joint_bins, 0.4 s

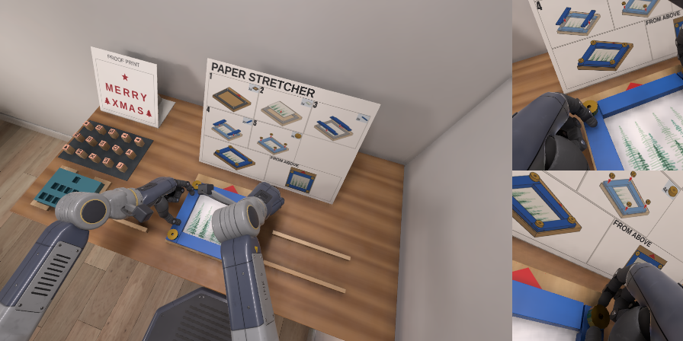R joints -24 10 -6 82 -26 -67 50, 484 -60 834, 0 0 -100, 97 -26 0, 14, tips 18 27 106, 18 68 108, 7 45 70, -10 41 62, -22 41 56. L joints 3 -11 1 100 28 -54 -4, 414 126 846, 0 -43 -90, -100 -1 1, 47, tips 16 -4 124, 15 -89 124, 7 -43 74, -10 -40 66, -21 -39 59. Torso joints 686. Base. Camera 261 -104 1470, 45 12 -88, 33 -94 4

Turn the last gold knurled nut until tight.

128 128 128 128 128 128 128 27 116 131 128 138 123 128 128 128 128 128 128 128 128 128 128 128 128 128 128 128 128 128 139 128 128 128 128 128 128 128 128 128 128 128 128 128 128 128 128 128 128 128
